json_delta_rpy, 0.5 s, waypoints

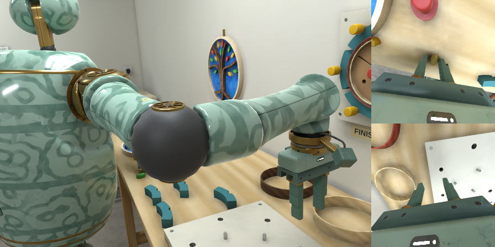R 232 -602 99, 1 -1 -100, -93 38 -1, 48. L 310 -18 22, 0 0 -100, -39 -92 0, 30. Base. Camera -279 -763 416, 72 64 -26, 65 -76 -8

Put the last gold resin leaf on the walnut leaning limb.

{"right": {"position": {"x": -0.7, "y": 0.3, "z": -0.9}}, "left": {"position": {"x": 0.0, "y": 0.0, "z": -4.0}, "rotation": {"roll": -0.1, "pitch": 0.0, "yaw": 0.5}}, "base": {"forward": 0.0, "left": -0.2, "turn_left": 0.0}}
